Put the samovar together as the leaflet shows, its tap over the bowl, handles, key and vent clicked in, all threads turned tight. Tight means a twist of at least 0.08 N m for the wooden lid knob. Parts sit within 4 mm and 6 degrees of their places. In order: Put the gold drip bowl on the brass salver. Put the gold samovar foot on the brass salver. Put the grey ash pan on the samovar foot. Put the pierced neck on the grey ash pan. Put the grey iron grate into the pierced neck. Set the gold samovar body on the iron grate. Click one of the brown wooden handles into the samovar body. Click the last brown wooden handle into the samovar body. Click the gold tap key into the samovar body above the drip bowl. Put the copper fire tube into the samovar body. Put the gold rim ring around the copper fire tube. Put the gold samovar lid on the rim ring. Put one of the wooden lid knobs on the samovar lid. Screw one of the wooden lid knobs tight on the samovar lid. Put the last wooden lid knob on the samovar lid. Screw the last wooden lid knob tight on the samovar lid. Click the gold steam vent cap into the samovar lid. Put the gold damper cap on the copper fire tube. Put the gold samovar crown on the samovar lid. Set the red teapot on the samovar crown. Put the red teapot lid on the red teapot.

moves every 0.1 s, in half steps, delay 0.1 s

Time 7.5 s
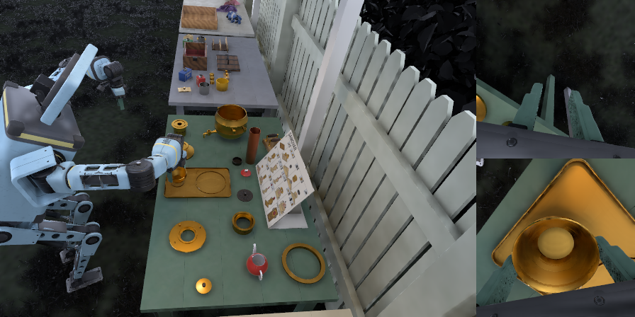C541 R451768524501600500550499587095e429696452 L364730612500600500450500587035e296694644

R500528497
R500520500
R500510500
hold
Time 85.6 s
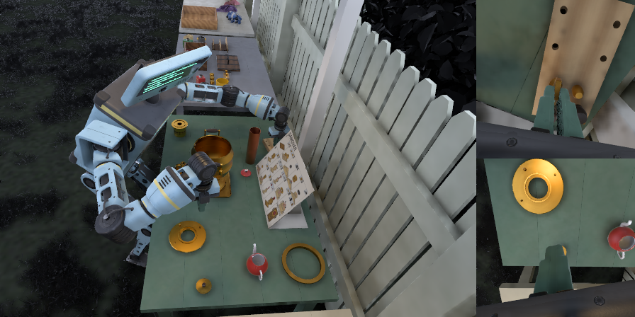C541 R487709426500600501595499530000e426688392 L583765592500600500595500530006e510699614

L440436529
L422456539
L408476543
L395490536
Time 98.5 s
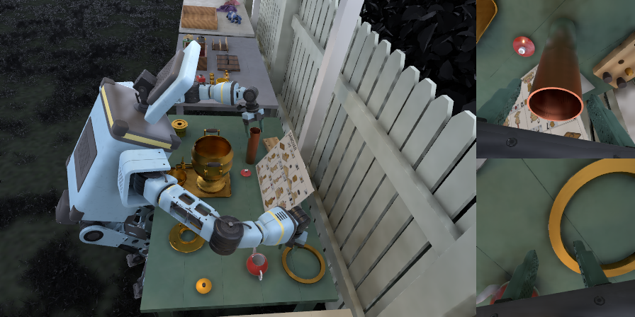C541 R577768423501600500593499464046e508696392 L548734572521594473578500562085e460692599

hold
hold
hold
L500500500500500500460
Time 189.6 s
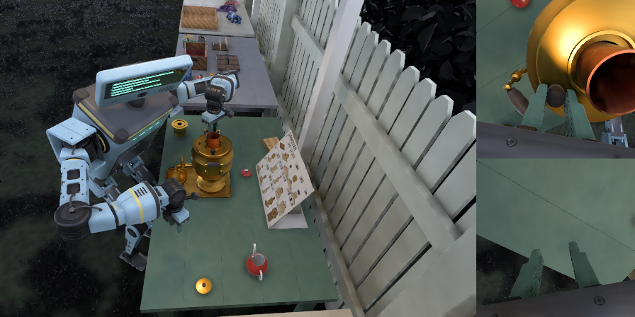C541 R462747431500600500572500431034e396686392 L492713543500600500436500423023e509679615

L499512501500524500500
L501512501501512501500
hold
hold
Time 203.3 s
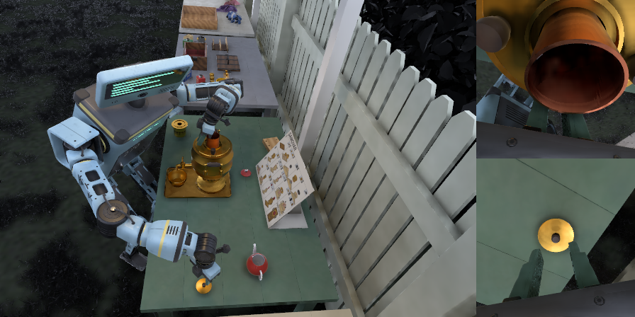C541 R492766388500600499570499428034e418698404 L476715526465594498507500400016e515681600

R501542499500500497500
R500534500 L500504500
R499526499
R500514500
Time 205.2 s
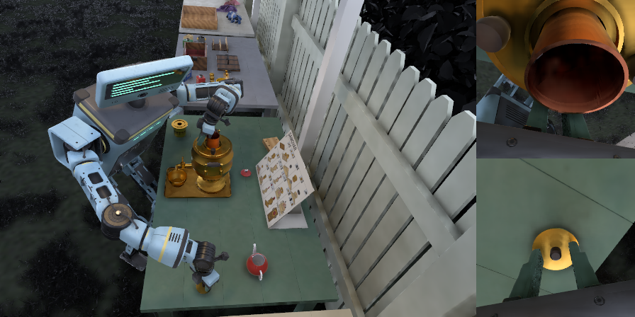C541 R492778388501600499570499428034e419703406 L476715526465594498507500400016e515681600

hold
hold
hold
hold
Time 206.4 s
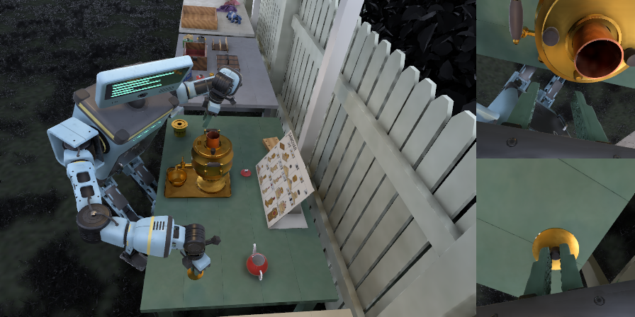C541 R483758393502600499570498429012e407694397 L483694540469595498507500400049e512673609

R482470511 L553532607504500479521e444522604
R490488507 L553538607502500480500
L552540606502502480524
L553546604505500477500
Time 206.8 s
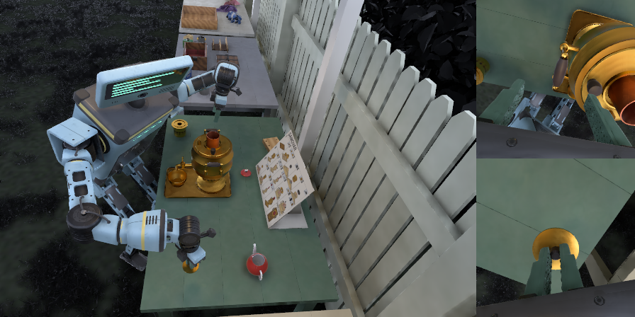C541 R479752395501600499570499428012e402690394 L494701563484599498507499400084e499679631

L550552599503500476518
L544566591502500480500
L538582577502500489500
L530598561
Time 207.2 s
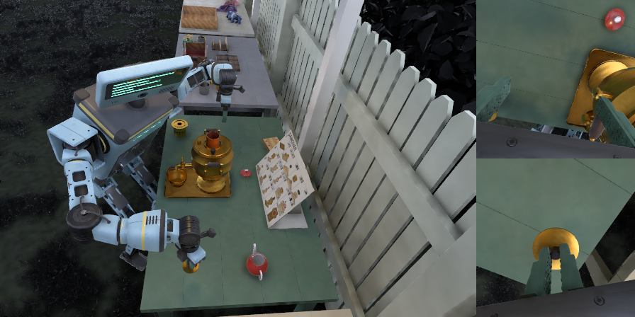C541 R479752395501600499570499428012e402690394 L505714584498600500507500400109e479683650

L523610546500500497500e440502529
L515614531e461506518
L508604518
L503582506
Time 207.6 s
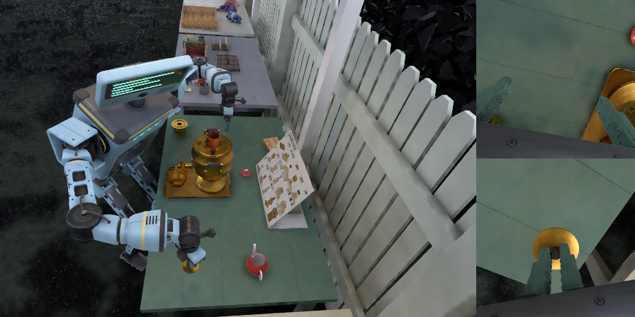C541 R479752395501600499570499428012e402690394 L509737593499600500507500400109e466684657

L500556500
L501524499
L500506500
hold
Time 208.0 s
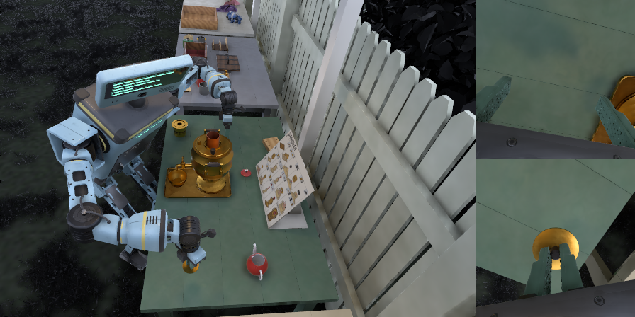C541 R479753395501600499570499428012e402690394 L509747594499600500507500400109e466684657

hold
B500499502
B501497510
B502492523
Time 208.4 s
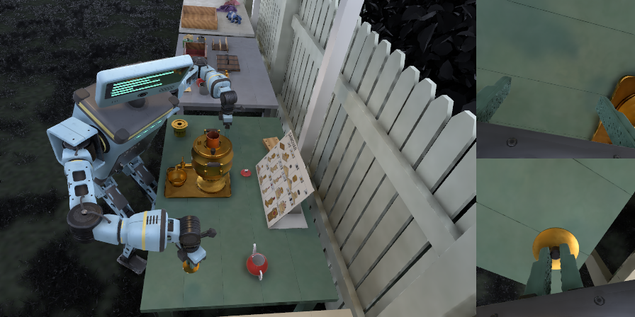C541 R480752395501600499570499429012e403690394 L508747594499600500507500400109e465684657

B503487536
B504483547
B505480557
B507478565
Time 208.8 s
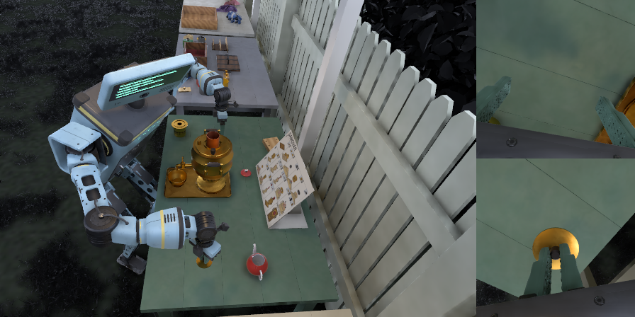C541 R494752402501600499578499438012e415690392 L499747602500600500519500402109e451684660

B507476570
B507475573
B507475574
B507476571
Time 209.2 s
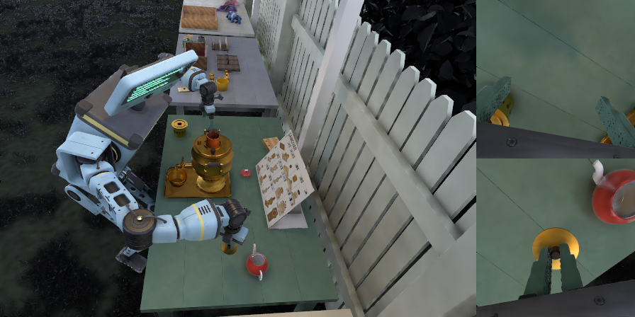C541 R518752417501600500590499456012e443690390 L479747614500600500540500408109e421684660

B507477566
B506480559
B505483549
B503487538
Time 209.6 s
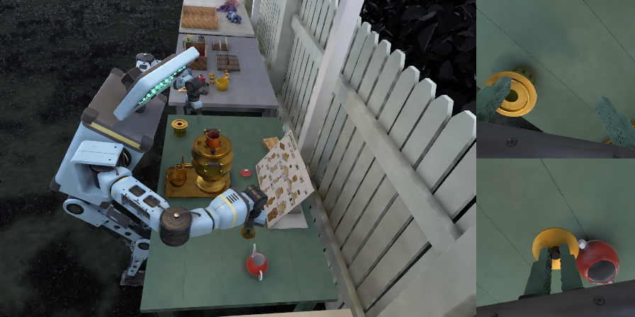C541 R537753435501600500597499474012e469690395 L460747621500600500557500418109e392684654

B502491526
B501496512
R500500500
hold
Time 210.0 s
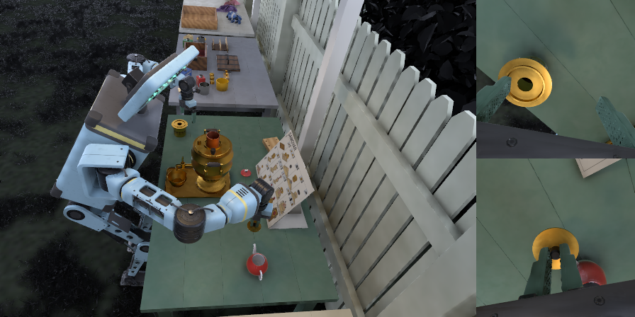C541 R542753442501600500598499481012e479690398 L453747622500600500562500422109e381684650

hold
hold
R499468501 L483506506500502500500
R496432510 L464514513500506500500
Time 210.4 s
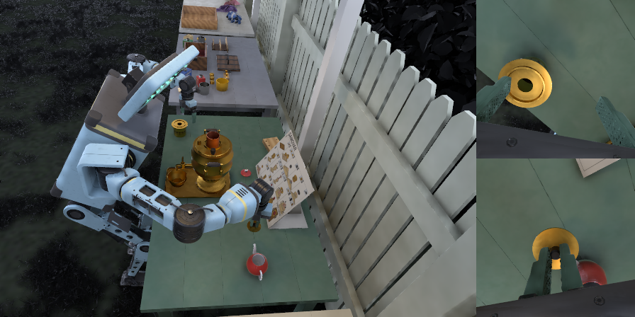C541 R542752442501600500598499481012e479690398 L453747622500600500562500421109e382684650

R487402526 L451520517500508500500
R475396542 L448520517500510500500
R465402563 L457516514500508500500
R456416579 L468512511500506500500
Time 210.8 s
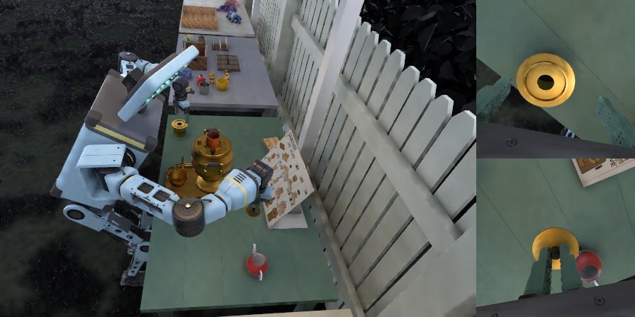C541 R538731449502600500598498481012e479682398 L443751626500600500557500418109e371681647

R449428589e515460533 L483508506
R445438597e517462540 Le494506497
R444446598e519468547
R442448600e519466556
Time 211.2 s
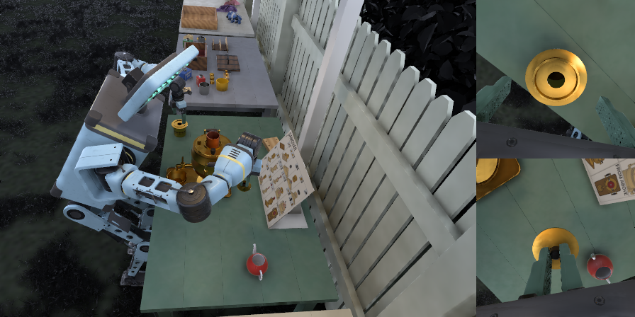C541 R527716469501600500598499481012e482674405 L440753627500600500555500417109e366680645

R442446600
R442448600
R444448601
R442448600
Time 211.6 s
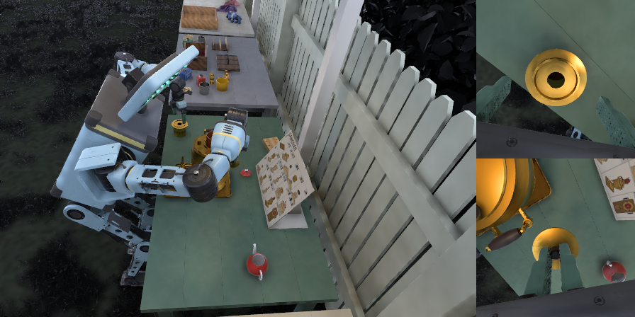C541 R514704492501600500598499481012e486666419 L440753627500600500555500417109e366681645

R442448600
R444452601
R444460601
R445474594
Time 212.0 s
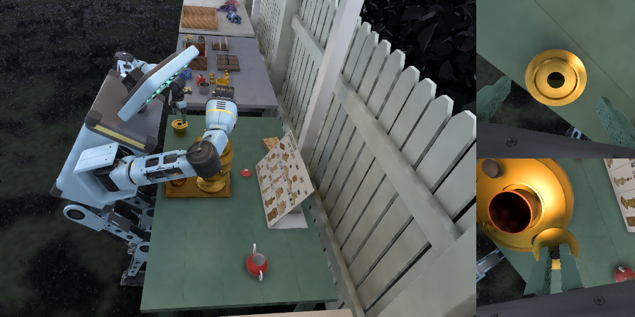C541 R501693514501600500598499481012e487658438 L440753627500600500555500417109e366681645

R460500569e491484560
R476522540
R491520516
hold
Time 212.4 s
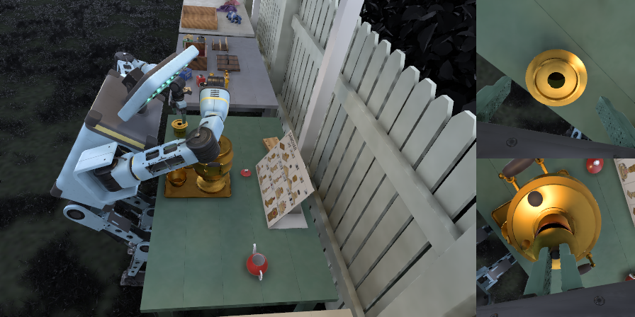C541 R494694527501600501598499481012e486655452 L440753627500600500555500417109e366681645

hold
hold
R500514500
R499526499
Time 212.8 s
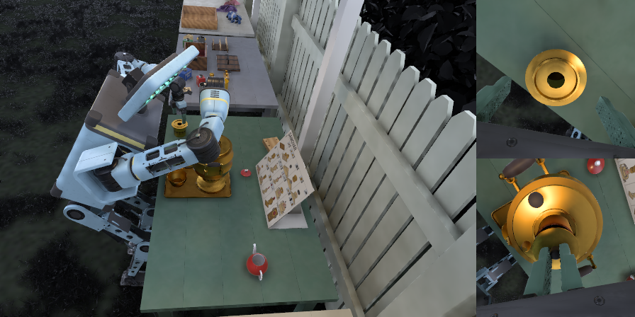C541 R494694527501600501598499481012e486656452 L440753627500600500555500417109e366681645

R499528499
R500522500
R500512500
hold
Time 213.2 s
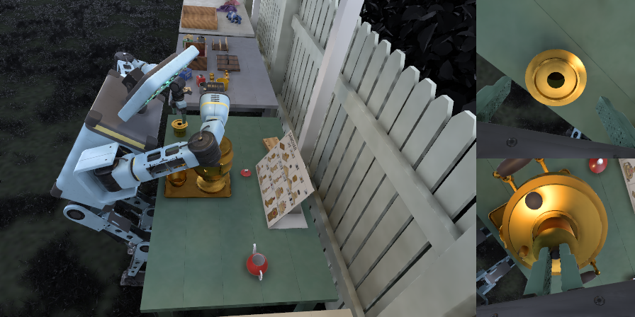C541 R494700527501600501598499481012e487658451 L440753627500600500555500417109e366681645

hold
L500522500
L500542500
L501546501
L501542501
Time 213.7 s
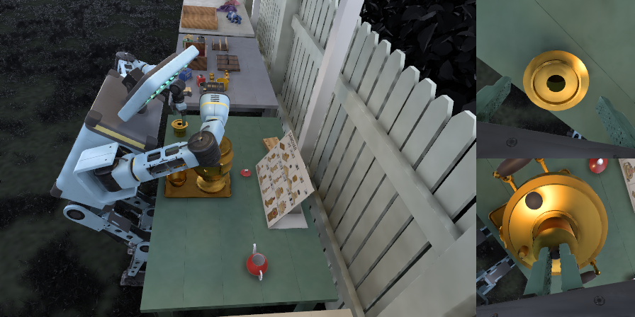C541 R494700527501600501598499481012e487658451 L440757627500600500555500417109e368681646

L500534500
L500526500
L501514499
hold
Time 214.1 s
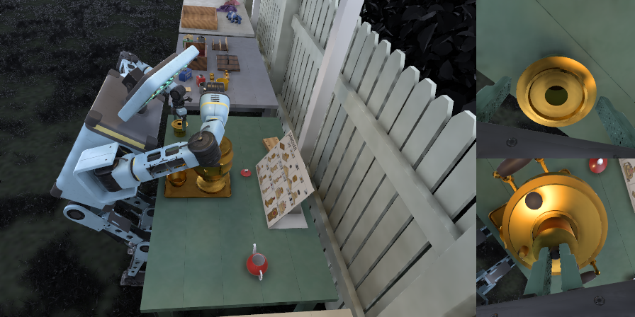C541 R494700527501600501598499481012e487658451 L440765627500600499555500417109e371681647

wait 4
L501500501
hold
hold
hold
R500502500500500500512 L500500500500500500460
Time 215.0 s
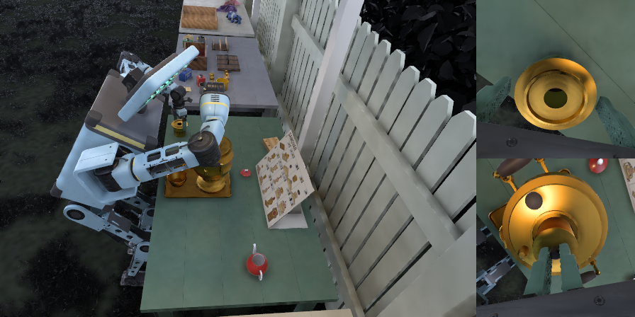C541 R494700527501600501598499481012e487658451 L440766627500600500555500417109e371681647

L500500500500500500460
L500500500500500500460
L500498500500500500460
L500498500500500500490
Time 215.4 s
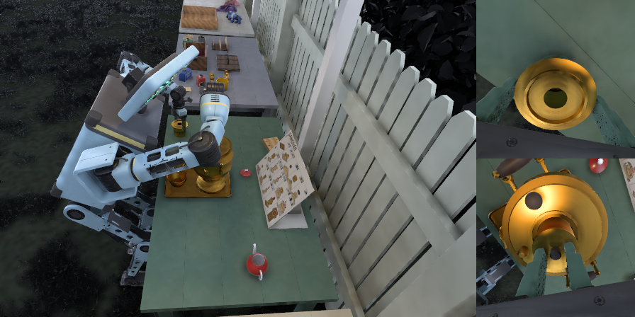C541 R494700527501600501598499481024e487659451 L440766627500600500555500417095e371681647

L500500500500500500490
R501482499 L500484500500500500490
R504452493 L500452500e480502492
R514448467 L501420496e477504489
R531480425 L505396489e483502492
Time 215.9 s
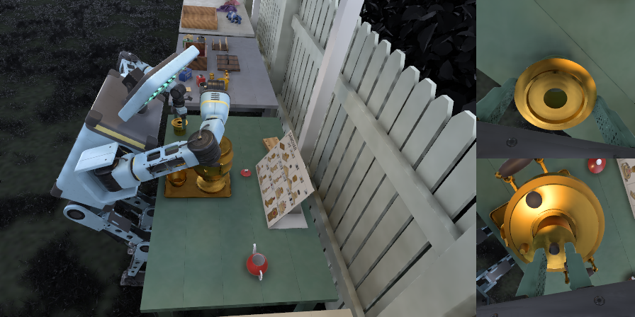C541 R494695526501600501598499480024e486656451 L440761627500600500555500417094e369681646

R546518398500500500518 L511384480e496502499
R549544392 L517384470e520506508
R546558395499500501522 L524390457e546508518
R545562399 L529398445e572508526
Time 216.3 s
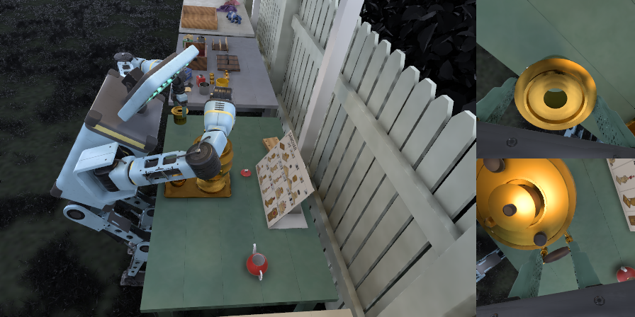C541 R503697507501600501598499480042e487659433 L443737623500600500555500417094e368682646

R546562401500500500508 L536408432e603506528
R546564398 L544420418
R545562399500500500508 L549434409
R543560401 L552440403
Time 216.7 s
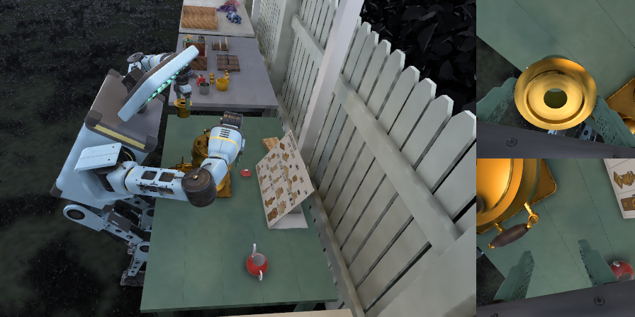C541 R512711485501600501598500481058e485669413 L450716609500600500555500417094e389683651

R543562401500500500508 L552444403
R545562399 L552446403e656478465
R546562398499500499508 L551446402e636456454
R545562399 L551444402e613430444
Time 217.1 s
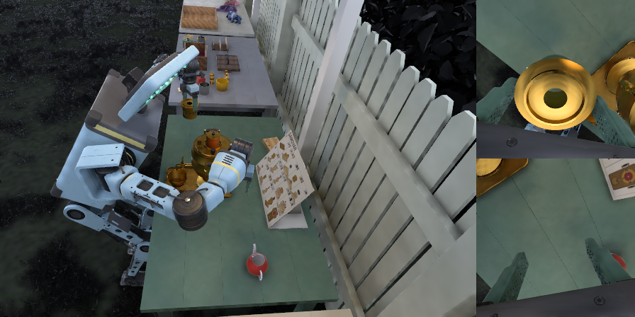C541 R522725462500600501598500481074e479678399 L461704588499600500555500417094e424680648

R543562401500500500508 L551444402e588412438
R545562399 L549444404e576414431
R545562399500500500509 L551444405e577434421
R545562399 L552446403e574448415
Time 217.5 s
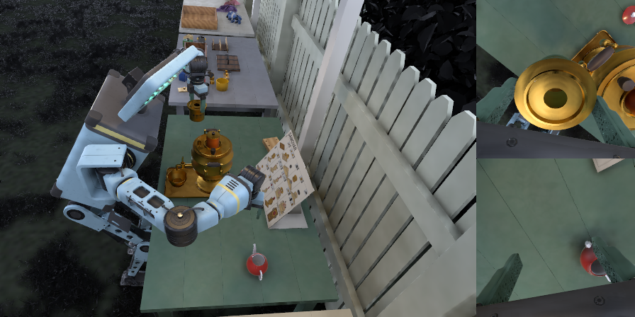C541 R532738440500600501598500481090e473685390 L472692567499600501556501417094e446663634

R543562401499500499507 L552446403e566452409
R542560405 L552446403e556454405
R537550420499500499504 L551454405e548460405
R528538438 L551464405e542468402
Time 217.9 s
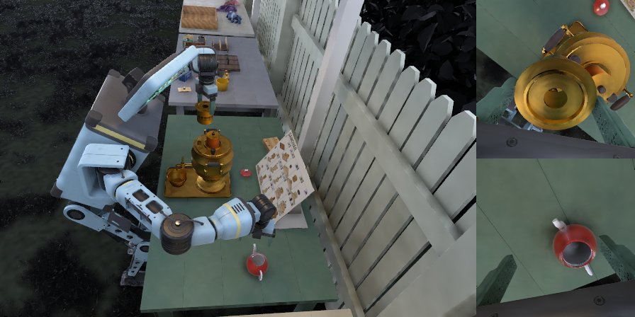C541 R541752418500600500598500481106e471690387 L484680545499600501556501417094e461651614

R517522464 L541484421e533484421
R508510486 L528512450e521500454
L515522478
L505514494
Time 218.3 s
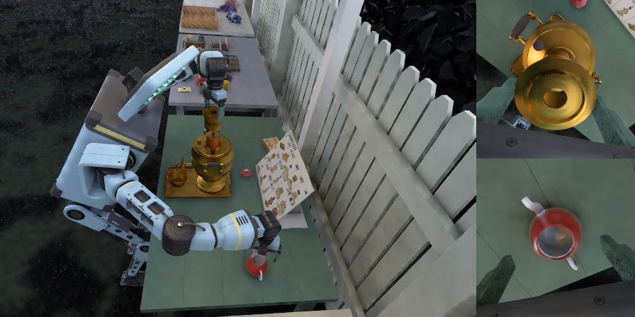C541 R545758408501600500598499481110e472693388 L492676528500600501556501417094e468647597

hold
hold
hold
L499520501
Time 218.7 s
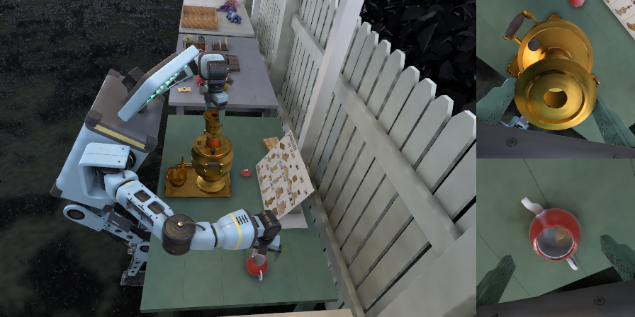C541 R546758408501600499598499481110e472693388 L493678527500600501556501417094e469648596

L499540501
L500548500
L499544499
L499542499e504516507
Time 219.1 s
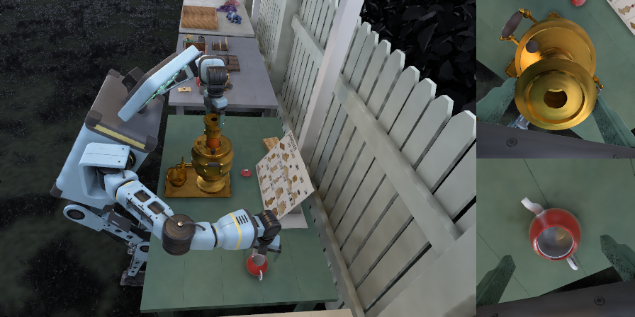C541 R546758408501600499598499481110e472693388 L493685527500600501556501417094e470652598

L500542500e503516508
L501540501e504518507
L500538500e504518507
L500530500
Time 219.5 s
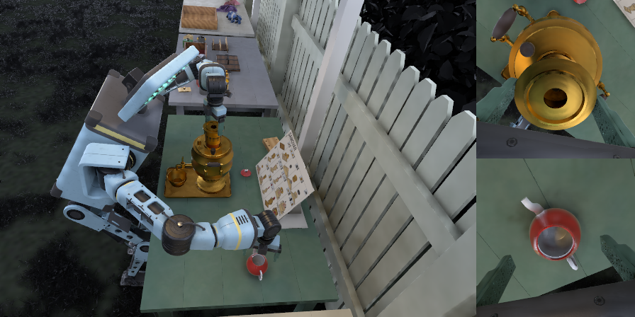C541 R545758408501600499598499481110e472693388 L493695527500600501555501417094e471656600

L500522500
L499510499
hold
L500500500
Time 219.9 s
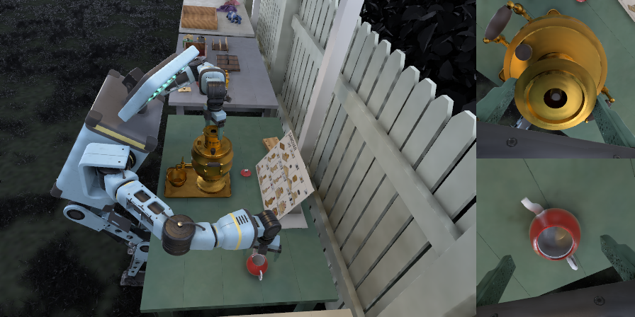C541 R546758408501600499598499481110e472693388 L493700527500600500556500417094e472659600

hold
R500504500
R499528501
R499552501
R500564500
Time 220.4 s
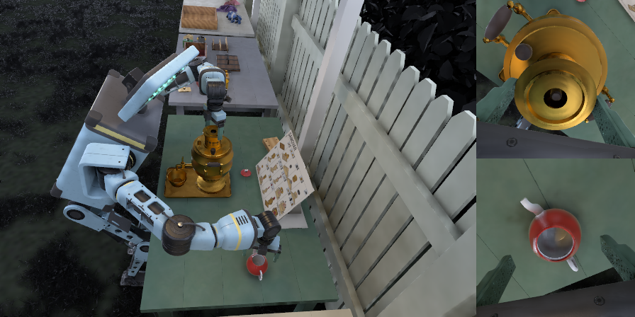C541 R545760408501600499598499481110e472694389 L493700527500600500556500417094e472659600

R500564500
R500552500
R500536500
R500518500
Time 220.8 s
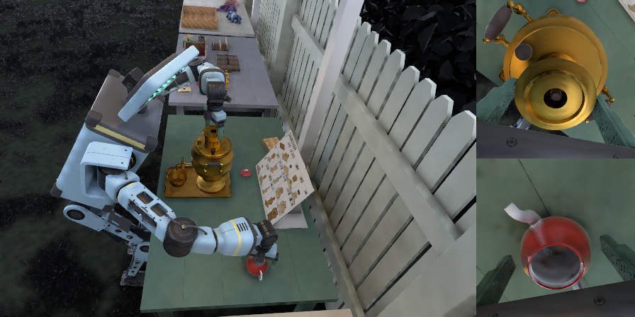C541 R545773409501600499598499481110e473700391 L493700527500600500555501417094e472659600

hold
hold
hold
R500498500500500500460 L500500500500500500512
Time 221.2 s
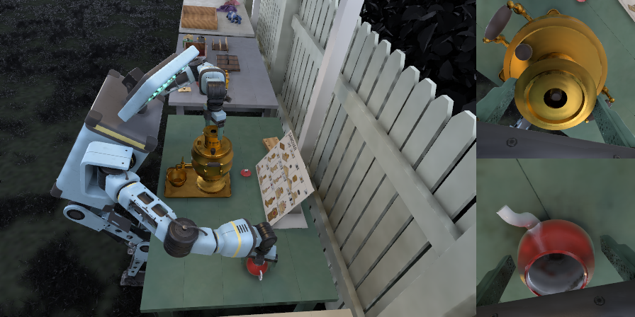C541 R545775409501600499598499481110e473701391 L493700527500600500555501417094e472659600

R500498500500500500460
R500500500500500500460
R500500500500500500460
R500496500500500500490 L500496500
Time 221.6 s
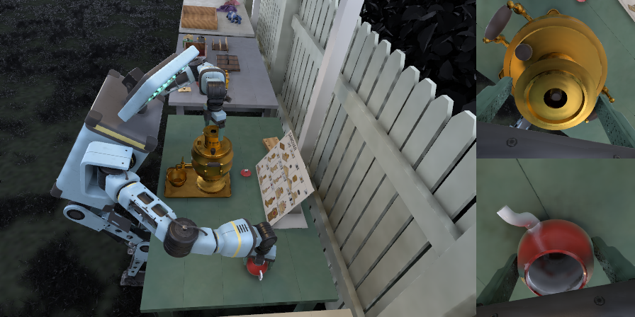C541 R545775409501600499598499481089e473701391 L493700527500600500555501417106e472659600

R497470506500500500490e498480493 L500470503
R493438516500500500490e494464486 L500444511
R486414536 L502446548
R474406557 L503466588500500500478
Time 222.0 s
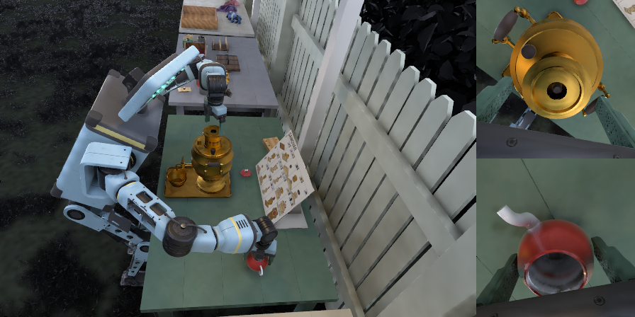C541 R544766411501600499598499481089e472697390 L493692529500600501555500417106e471656600

R467408576 L505494612e456514585
R463412586500502500500 L505518620500500500467e446518590
R462418588501504501500 L505532617e442528588
R459422590501504501500 L505536614501500501485e445534577
